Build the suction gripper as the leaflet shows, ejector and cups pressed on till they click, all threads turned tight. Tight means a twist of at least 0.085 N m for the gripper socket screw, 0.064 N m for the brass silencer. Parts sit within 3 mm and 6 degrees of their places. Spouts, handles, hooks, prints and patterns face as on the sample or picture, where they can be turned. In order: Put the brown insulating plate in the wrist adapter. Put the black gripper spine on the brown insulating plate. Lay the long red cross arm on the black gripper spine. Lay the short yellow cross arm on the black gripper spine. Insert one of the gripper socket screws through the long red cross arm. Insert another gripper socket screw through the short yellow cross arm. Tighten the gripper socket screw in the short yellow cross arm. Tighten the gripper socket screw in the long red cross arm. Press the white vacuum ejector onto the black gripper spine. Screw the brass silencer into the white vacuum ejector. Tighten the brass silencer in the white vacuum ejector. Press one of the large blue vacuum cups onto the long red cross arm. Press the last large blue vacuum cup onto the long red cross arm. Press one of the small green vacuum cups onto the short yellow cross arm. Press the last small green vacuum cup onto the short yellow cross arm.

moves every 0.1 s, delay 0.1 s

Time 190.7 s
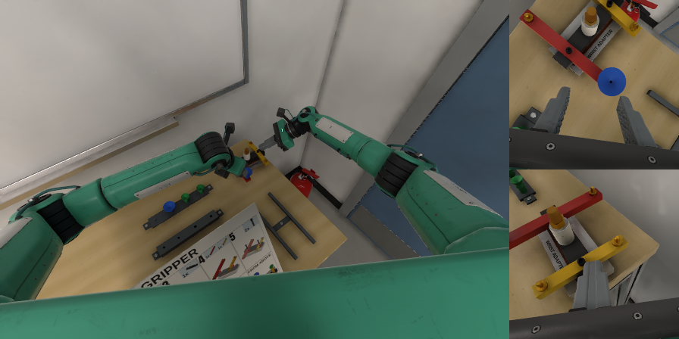C555 R503678395421561491487498599000e584614322 L477663357519591536590499456056e383618291

L450502479
L451503479499498500500
L451505479499498501500e460483466
L451506479500498501500e462481464
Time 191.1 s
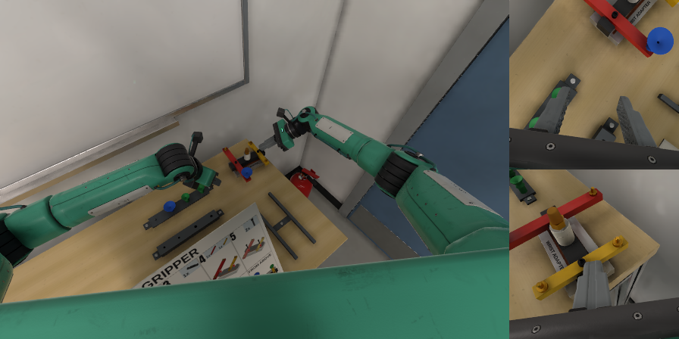C555 R503678396421561491487498599000e584614322 L456663348518591537591499459056e366613277

L451507479500498500500e464480462
L452509479500498500500e468480461
L455511481500498501500e472480463
L461513484e478481468
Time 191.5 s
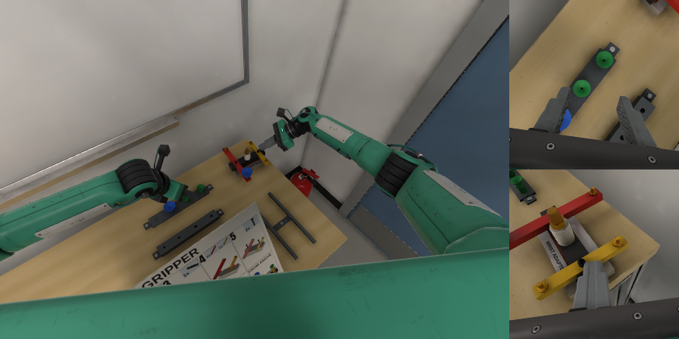C555 R503678396421561491487498599000e584614322 L435666338516591538592499461056e352604260

L473513489500499500500
L485511495
L495508499
hold
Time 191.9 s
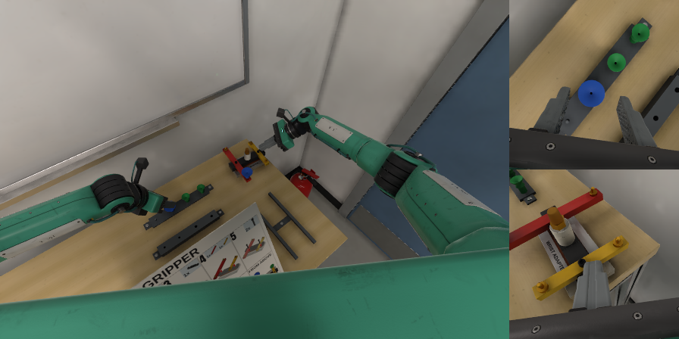C555 R503679396421561491487498599000e584614322 L425671334516591539593500462056e348601254

hold
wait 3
L502500502
hold
hold
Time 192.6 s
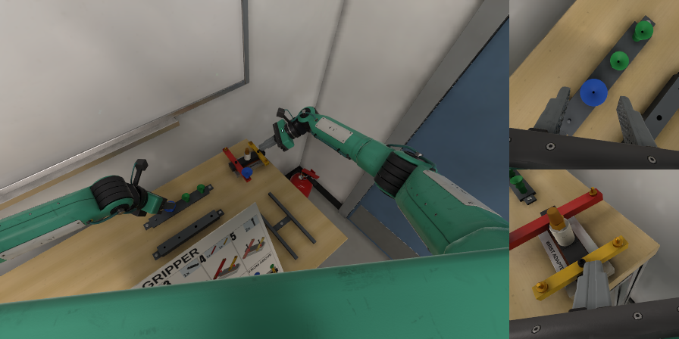C555 R503678396421561491487498599000e584614322 L425671334516591538593500462056e348601254

hold
L503505503
L504510505
L504517506
L503522506499499500500
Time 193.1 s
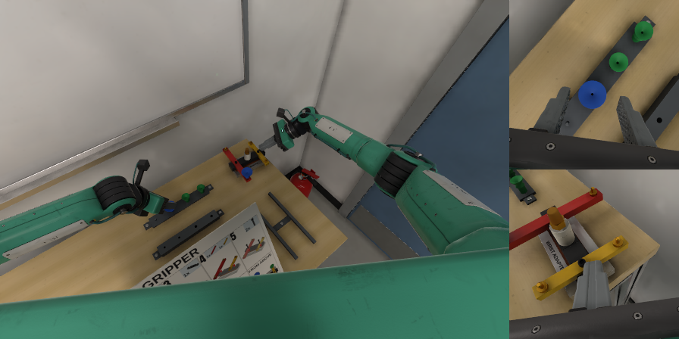C555 R503678396421561491487498599000e584614322 L425674335516591538593500462056e350603255

L503521504
L502517503
L501512502
L501509501
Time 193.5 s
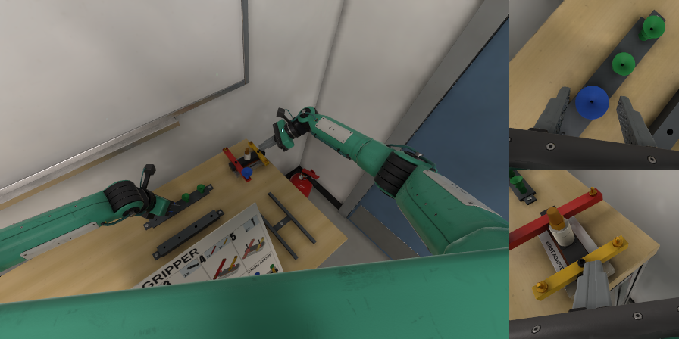C555 R503678396421561491487498599000e584614322 L426682336516591538593499463056e352607255

hold
L501502501
hold
L501500501500500501472
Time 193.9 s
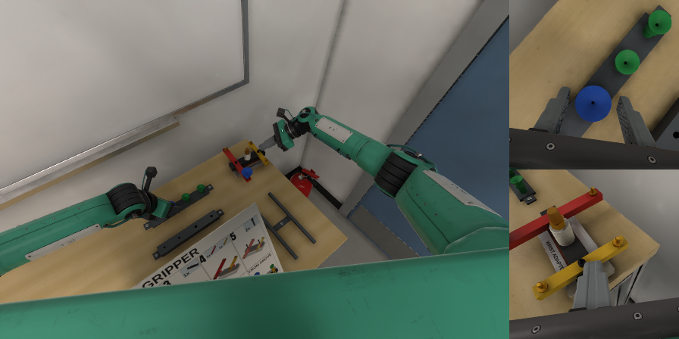C555 R503678396421561491487498599000e584614322 L426684336516591538593499463056e352607255

hold
L501501502500500500500
L501501502
hold
hold
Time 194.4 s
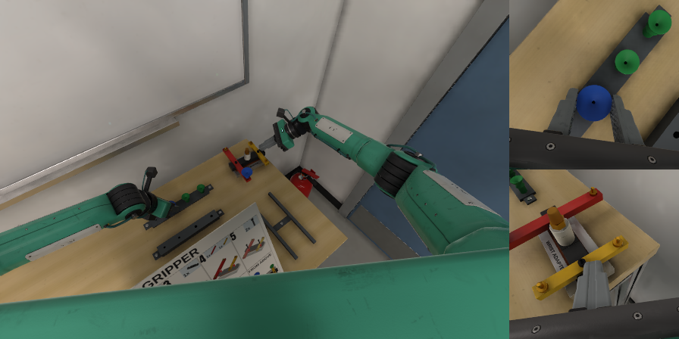C555 R503679396421561491487498599000e584614322 L426684336515591538593500463038e352608255

L501495501
L501488502
L504478507
L509472513500501500500
L518472523500502500500e507498523
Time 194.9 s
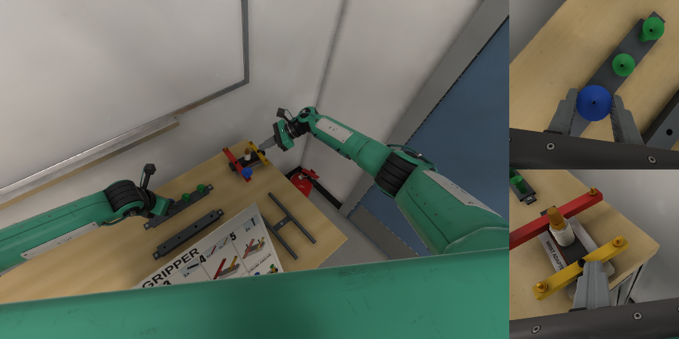C555 R503678396421561491487498599000e584614322 L427677337515591538593500463038e352606257

L525477533e515503534
L530483539499502500500
L531487541499502500500
L531490542500502501500
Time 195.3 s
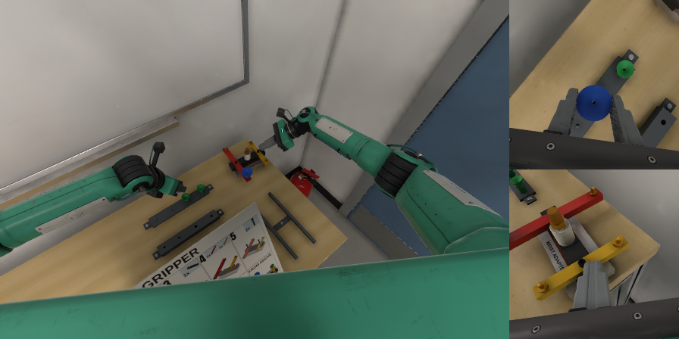C555 R503678396421561491487498599000e584614322 L437667351517591537592499460038e360608273

L531493542501502501500
L531495542501502500500
L531497542500502500500
L531499542500502500500
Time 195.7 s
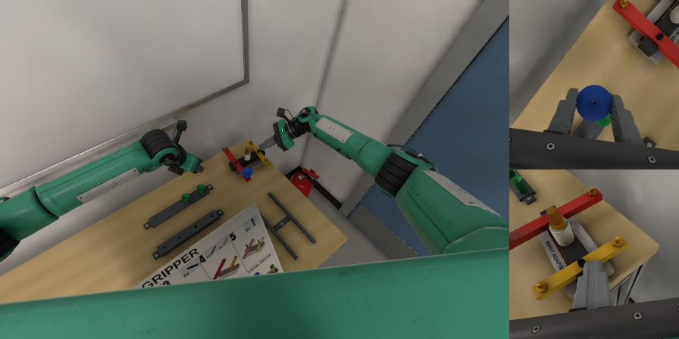C555 R503678396421561491487498599000e584614322 L450664368518591537591500458038e374611288

L531501541501502500500
L529504538
L525506534500501500500
L517509523500501500500
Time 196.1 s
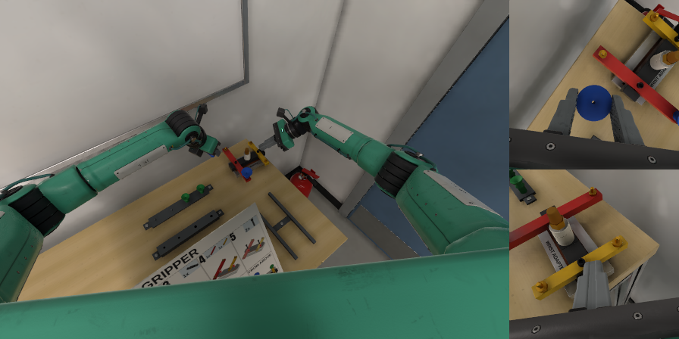C555 R503678395421561491487498599000e584614322 L462665384518591537589500455038e389612300

L508509513
L502507505
hold
hold
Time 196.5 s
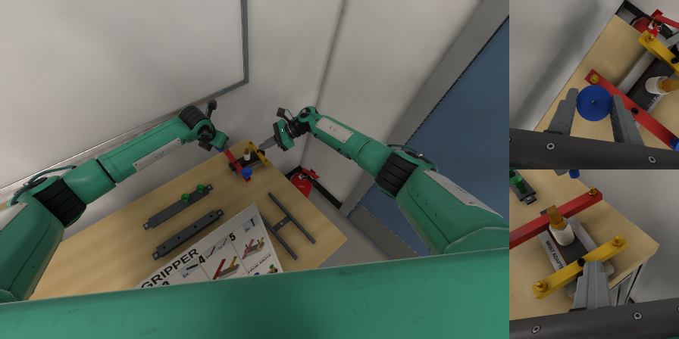C555 R503678395421561491487498599000e584614322 L466668389519591537589500455038e392612302

hold
L501502501
hold
L500502501
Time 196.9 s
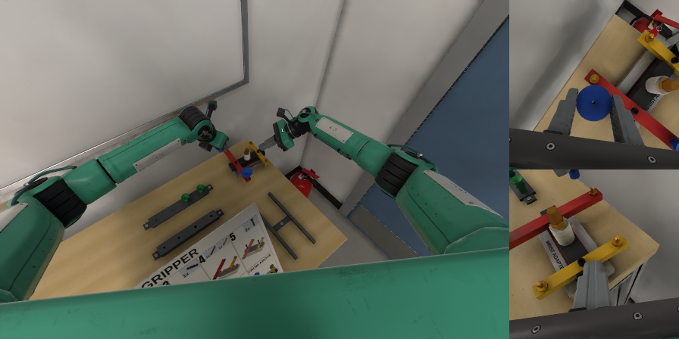C555 R503678395421561491487498599000e584614322 L466668389519591537589500455038e392612302

L500502501
L500502501
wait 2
L502502505
L505503510499500499500
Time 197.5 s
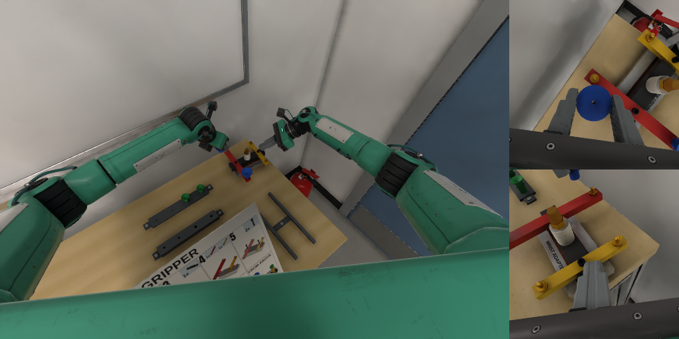C555 R503678395421561491487498599000e584614322 L466668389519591537589500455038e393612302

L508503515498500498500
L508504517498500498500
L506503513499500498500
L503502508
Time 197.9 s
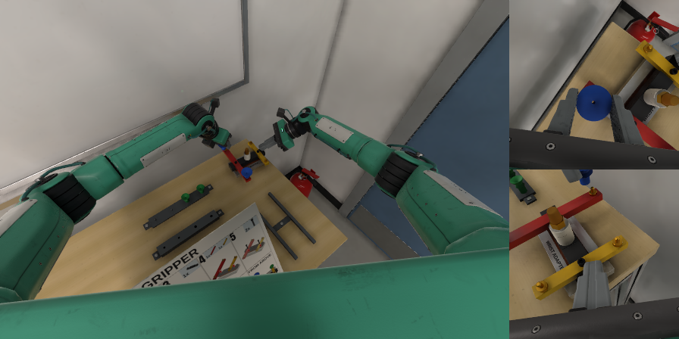C555 R503678395421561491487498599000e584614322 L468670394521592534589496455038e398612305

hold
hold
hold
L500501502
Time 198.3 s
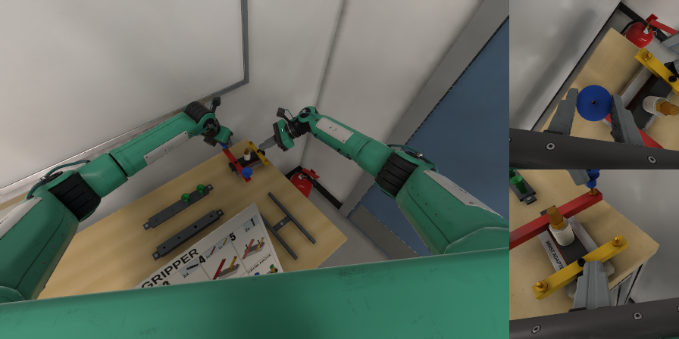C555 R503678395421561491487498599000e584614322 L469670395522591535589496455038e398612305

hold
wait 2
L501503501
L501505501
L500506501
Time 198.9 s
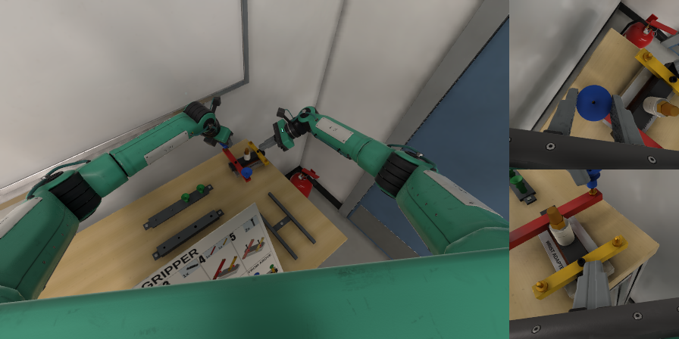C555 R503678395421561491487498599000e584614322 L469671396522591535589496455038e399612305

L500506501
L500506501
L500506502
hold
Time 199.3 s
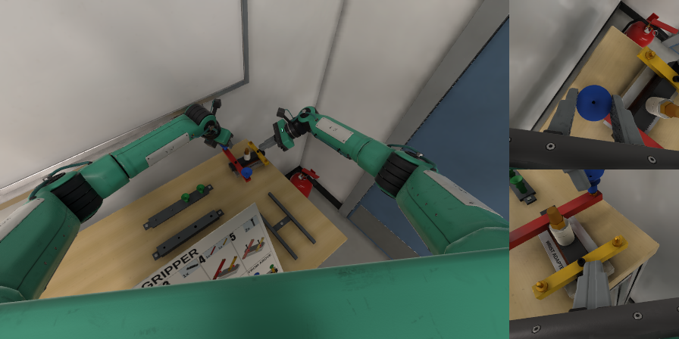C555 R503678395421561491487498599000e584614322 L469673396522591535589496455038e399613305

hold
L500503501
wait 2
L500509501
L500514501
L500518501
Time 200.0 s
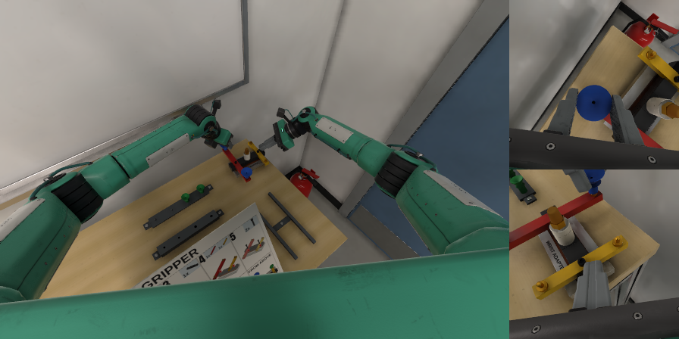C555 R503678396421561491487498599000e584614322 L469673396522591535589496455038e400613305

L500520501
L500520501
hold
hold
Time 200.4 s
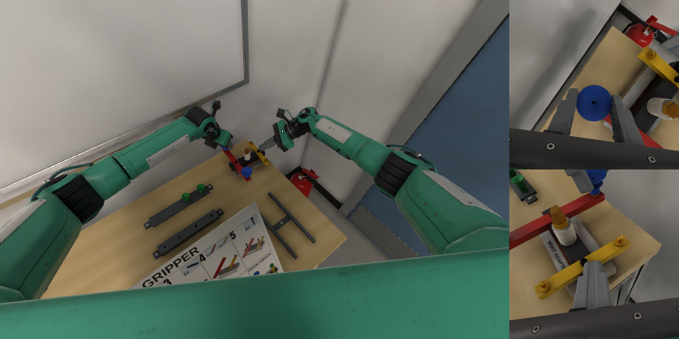C555 R503679396421561491487498599000e584615323 L469673397523590536589495455038e400614306

L500513501
L500506501
L500503501
L500500501
L500499501
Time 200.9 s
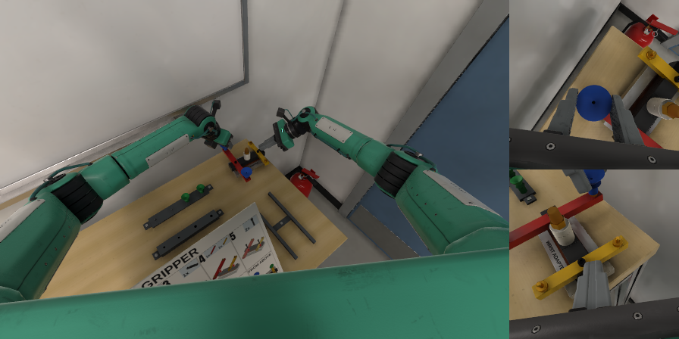C555 R503678396421561491487498599000e584614322 L469673396522591535589496455038e399613305

hold
R503527493
hold
L500500501500500500514
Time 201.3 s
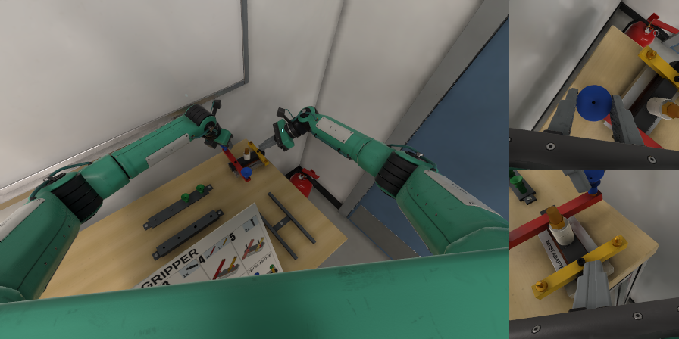C555 R503678395421561491487498599000e584614322 L469673395522591535589496455038e399613305

hold
L500502501
hold
hold
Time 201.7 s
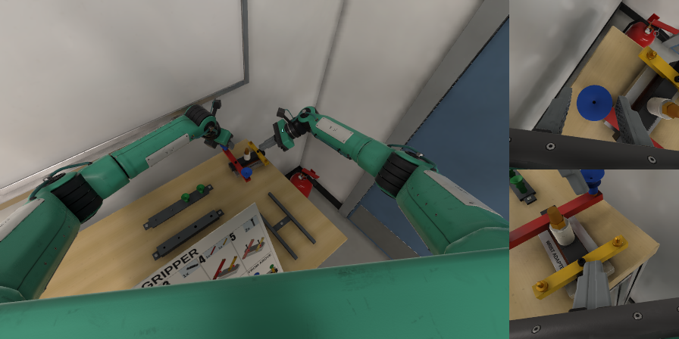C555 R503678395421561491487498599000e584614322 L469673396522591535589497455052e399613305

hold
L500494501
L500487500499500500492
L497481496
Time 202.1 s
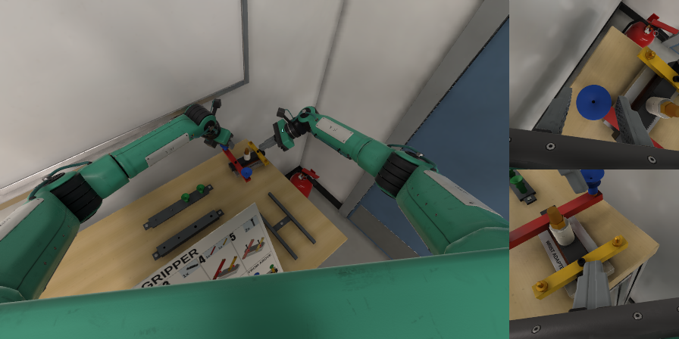C555 R503678395421561491487498599000e584614322 L469670395522591535589496455044e398612305

L492481488
L483485474500499500500
L476491462500498500500
L472497456500497500500
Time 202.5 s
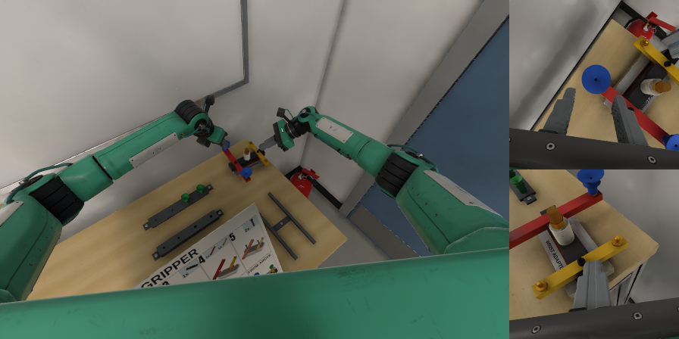C555 R503678395421561491487498599000e584614322 L462663385521591536590497456044e387611299

L471501454500497501500
L471504453500498501500
L471506454500498501500
L471508454500498501500
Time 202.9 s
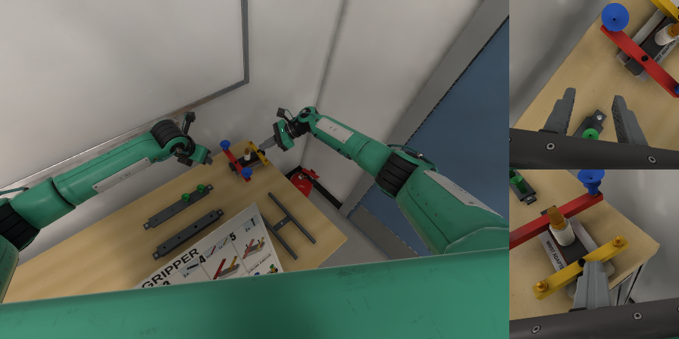C555 R503678395421561491487498599000e584614322 L450663365518591538591498460044e370611284

L472509455500498501500e467493462
L474512457500498501500e471492464
L477514462499498501500
L484514475
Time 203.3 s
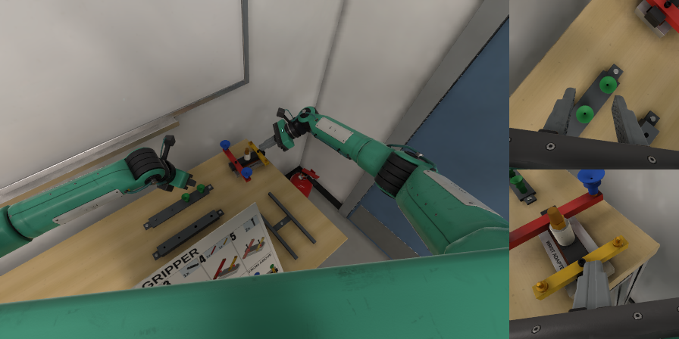C555 R503678396421561491487498599000e584614322 L439668347516591539593500462044e358608269

L492512488500499500500
L498509496
hold
hold
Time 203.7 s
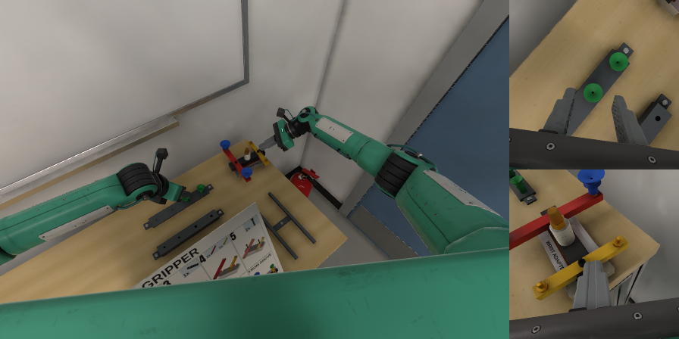C555 R503678396421561491487498599000e584614322 L436671343516591539593500463044e356608265

hold
hold
L501500501
L501499502
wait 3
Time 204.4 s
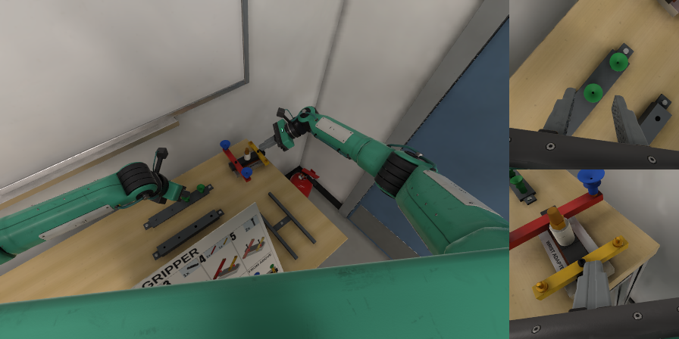C555 R503678396421561491487498599000e584614322 L436670343516591539593500463044e356608265

L502505503
L503510504
L503518506
L503523506
L503522504
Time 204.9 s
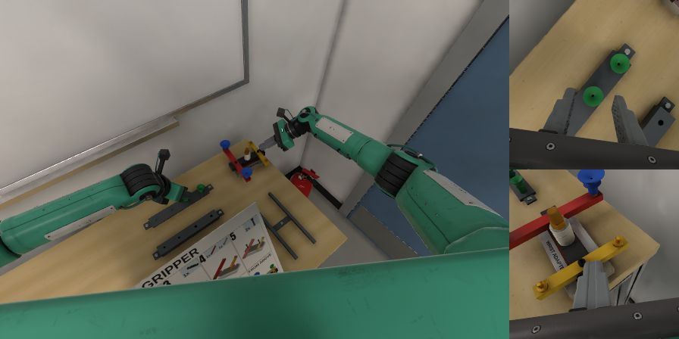C555 R503678396421561491487498599000e584614322 L437676344516591539593500463044e359612266

L502517503
L501513501
L501509501
hold
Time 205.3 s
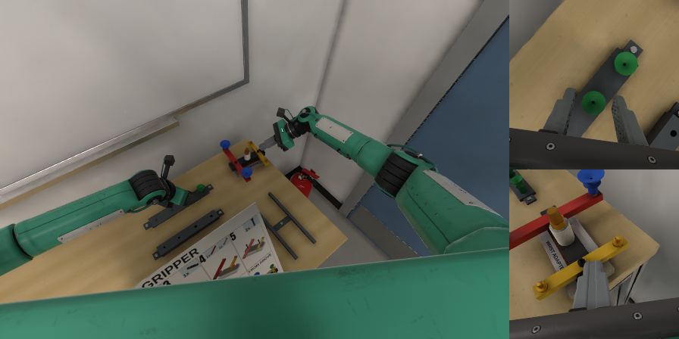C555 R503678396421561491487498599000e584614322 L438683345516591539593500463044e360614265

hold
L501501501500500500472
hold
hold
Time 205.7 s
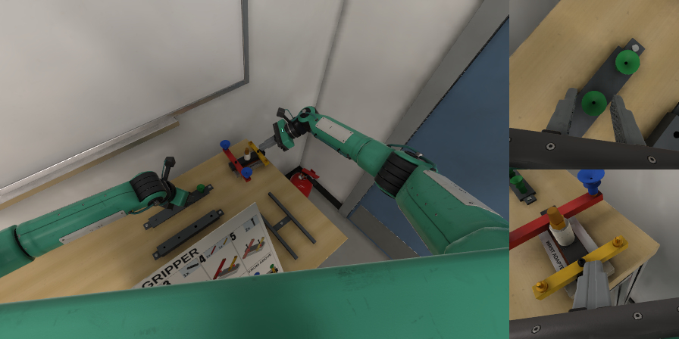C555 R503678396421561491487498599000e584614322 L438683345516591539593500463027e360614265

hold
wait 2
L500494502
L502486502
L508476505
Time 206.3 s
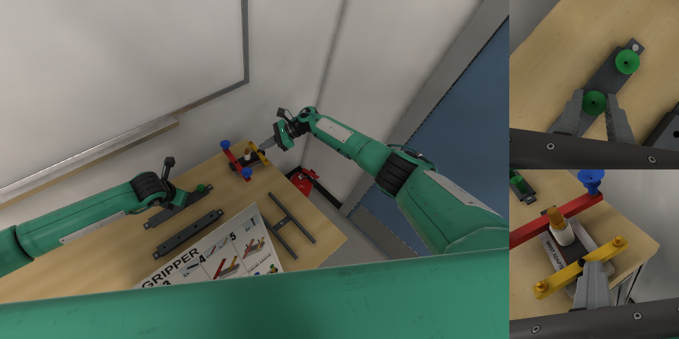C555 R503678396421561491487498599000e584614322 L438681345516591539593500463026e360613265

L517470508499499500500e504494516
L528469513499498500500
L538472518500497501500
L545476521500497501500
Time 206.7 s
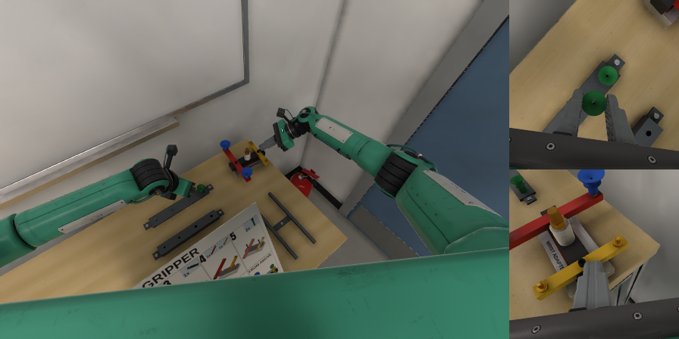C555 R503678396421561491487498599000e584614322 L448668350515591539594500466026e365614275

L546480522500497500500
L547483522500497500500
L547486522500497500500
L548489522500497500500
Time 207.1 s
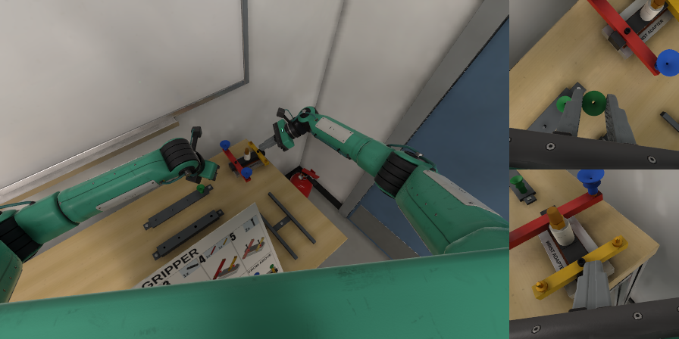C555 R503678396421561491487498599000e584614322 L468660359513591540595500470026e382617290

L548491522500497500500e544501532
L549493523500497500500
L548496523500497500500
L548502522500497500500
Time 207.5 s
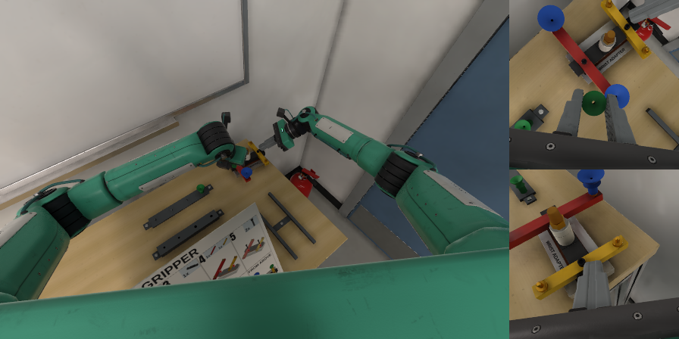C555 R503678395421561491487498599000e584614322 L486657367511591540597500474026e401618303

L547508522501497500500
L539517519501497500500
L529525514500497500500
L516525508
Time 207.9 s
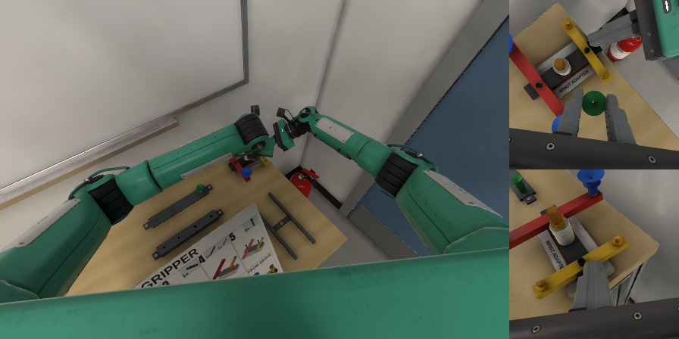C555 R503678395421561491487498599000e584614322 L503661375509591540598500478026e420619308

L506519504
L500511502
hold
hold
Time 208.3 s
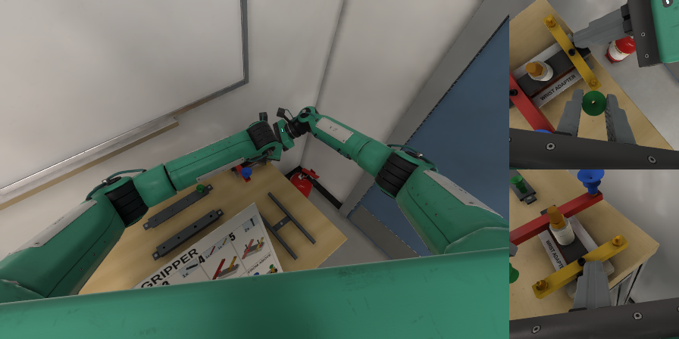C555 R503678395421561491487498599000e584614322 L507668376508591540598500479026e422620307

hold
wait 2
L498501501
hold
hold
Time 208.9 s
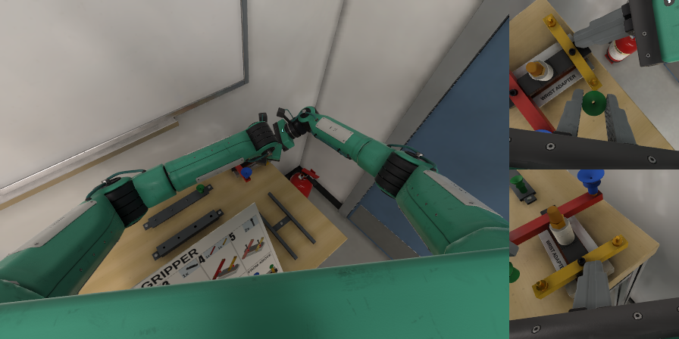C555 R503678395421561491487498599000e584614322 L506668376508591540598500479026e422620307

hold
L501502505500500499500
L502503509
L502503513
L503503515499500499500
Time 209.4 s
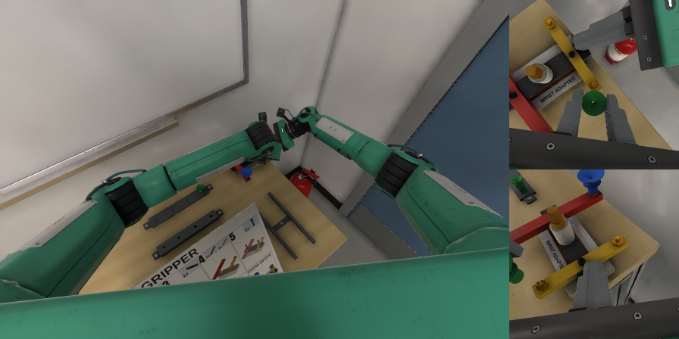C555 R503678395421561491487498599000e584614322 L507669378509591540598499479026e423620308

L502503512
L501502507
L500501504
hold
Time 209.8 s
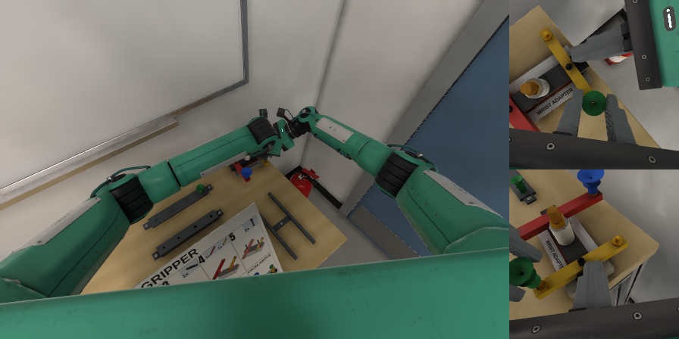C555 R503678395421561491487498599000e584614322 L507669382510591540598498479026e425619309

hold
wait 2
L500502500501500500500
L500503500
L500504501
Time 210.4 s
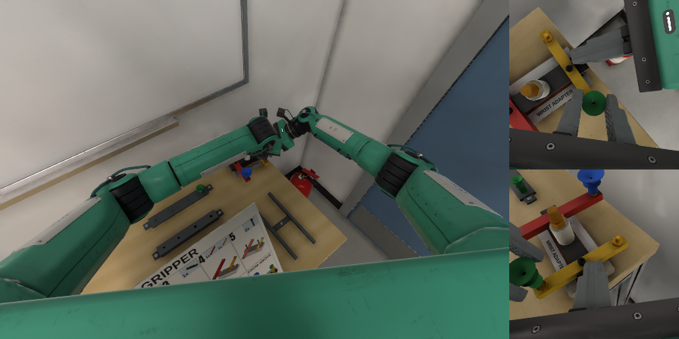C555 R503678395421561491487498599000e584614322 L508670382510591541598499479026e425619308

L499505502
L499506501
L499506501
L500506501
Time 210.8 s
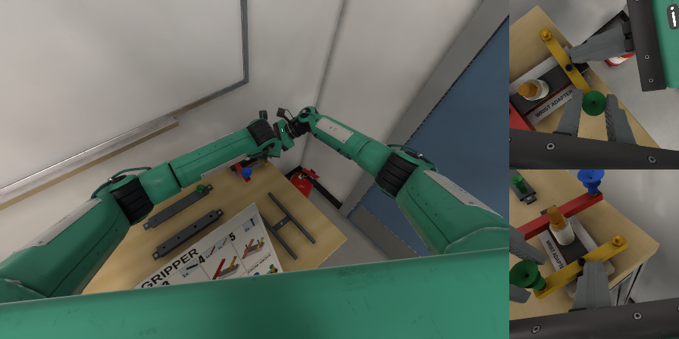C555 R503678395421561491487498599000e584614322 L507671382510591541598499479026e425620308

L500506501
hold
hold
L500508501
L500514501
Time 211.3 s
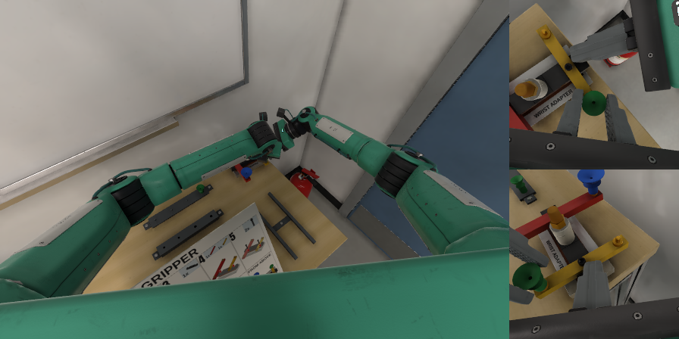C555 R503678396421561491487498599000e584614322 L508673382510591541598499479026e426620308

L499517501
L499519501
L499519501
hold
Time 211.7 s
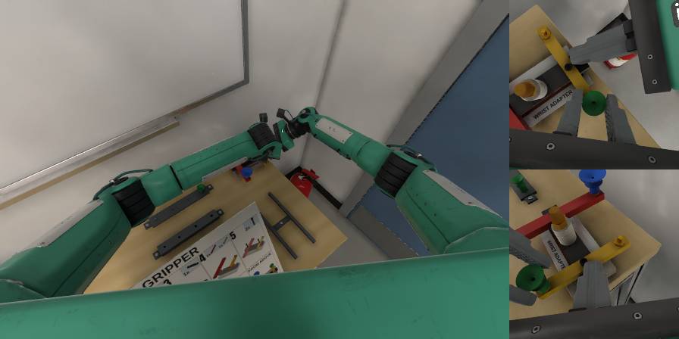C555 R503679396421561491487498599000e584615323 L508673383510590543598499479026e426621309

L499519501
hold
L499518501
L499512501
L499506501
L499502501
L500499501
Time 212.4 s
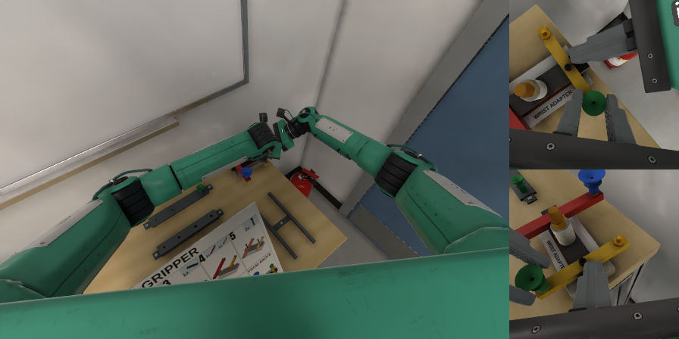C555 R503678396421561491487498599000e584614322 L507673382510590542598499479026e425620308

hold
L500499501
hold
hold
L500500501500500500514
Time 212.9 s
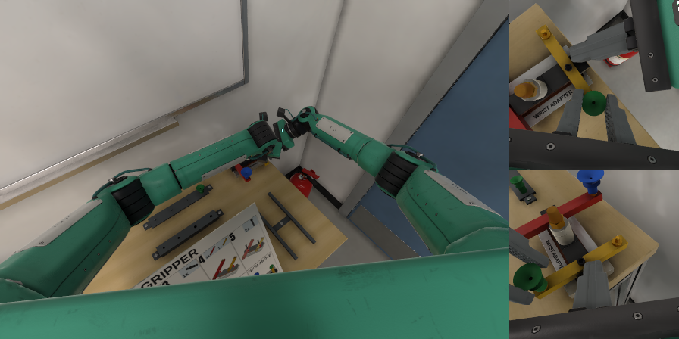C555 R503678395421561491487498599000e584614322 L507673382510591541598499479028e425620308

hold
L499501500
L499502501499500500500
hold
